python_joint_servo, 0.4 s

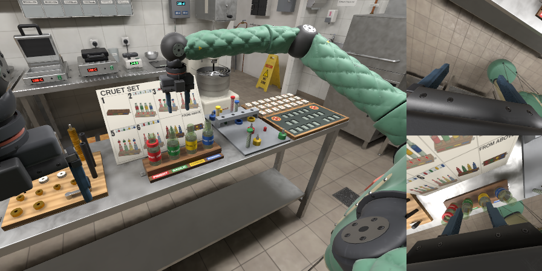R joints 115 7 -97 83 -65 89 -87, 740 209 1070, 0 0 -100, -33 -94 -1, 55. L joints 36 121 -19 115 121 -97 12, 440 646 1144, 0 0 -100, 0 -100 0, 110. Torso joints 494. Base. Camera 142 589 1402, 65 -54 -54, -64 -77 0
right.servo_j([2.013, 0.118, -1.694, 1.440, -1.136, 1.553, -1.510])
right.gripper.move(0.055)
left.servo_j([0.629, 2.106, -0.336, 2.007, 2.109, -1.687, 0.214])
left.gripper.move(0.110)
torso.move(0.494)
base.move(0.000, 0.000, 0.000)

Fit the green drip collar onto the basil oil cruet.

right.servo_j([2.025, 0.290, -1.719, 1.555, -1.139, 1.557, -1.467])
left.servo_j([0.628, 2.106, -0.336, 2.006, 2.108, -1.688, 0.213])
